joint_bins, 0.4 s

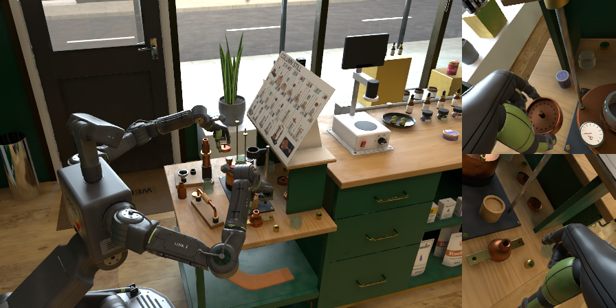R joints 73 56 -46 104 71 -87 23, 521 -278 152, 0 0 -100, 96 26 0, 72, tips 15 -12 123, 15 106 124, 6 44 75, -10 40 67, -21 39 59. L joints 90 26 -68 70 55 -84 67, 666 149 162, 7 -23 -97, -92 -39 3, 35, tips 15 -13 125, 15 -80 126, 7 -45 63, -11 -43 56, -22 -42 51. Torso joints 203. Base. Camera -263 -1205 1074, 50 70 -50, 81 -58 -1

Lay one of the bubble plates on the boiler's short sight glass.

129 128 128 128 128 128 128 191 128 128 128 128 128 128 128 128 128 128 128 128 128 128 128 144 104 122 149 120 92 176 53 128 128 128 128 128 128 128 128 128 128 128 128 128 128 128 127 128 128 128
